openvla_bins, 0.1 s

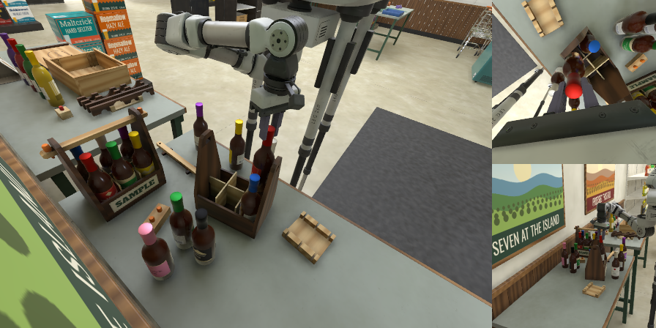R 60 -82 574, -8 72 69, -84 32 -44, 27. Base. Camera 667, 9 -72 -69

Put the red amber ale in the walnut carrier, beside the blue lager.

128 133 131 129 128 128 1 128 128 128
